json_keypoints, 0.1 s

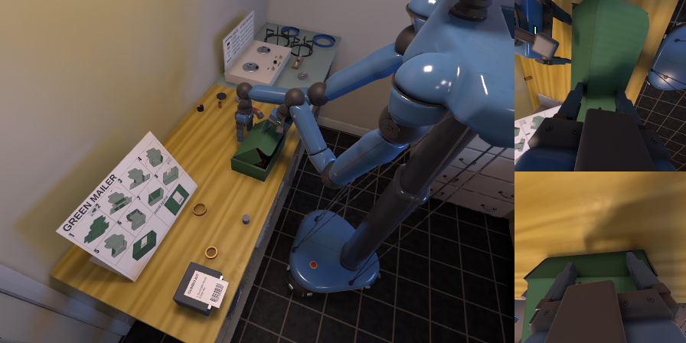R 633 -51 73, -8 18 -98, -3 -98 -17, 93. L 479 7 188, 34 0 -94, -94 2 -34, 60. Base. Camera 224 821 1003, 22 -58 -79, -92 -39 3
{"right": {"points": [642.5, -72.2, 190.6, 634.6, 4.5, 82.8, 631.2, -106.7, 63.1]}, "left": {"points": [438.4, 7.0, 300.5, 441.4, 8.1, 174.0, 516.9, 6.5, 201.3]}, "base": [0.0, 0.0, 0.000]}

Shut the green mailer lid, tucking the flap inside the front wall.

{"right": {"points": [642.4, -72.2, 190.3, 634.3, 4.6, 82.5, 630.8, -106.7, 62.8]}, "left": {"points": [439.7, 6.8, 298.6, 440.2, 8.1, 171.5, 518.8, 6.4, 199.2]}, "base": [0.0, 0.2, 0.000]}
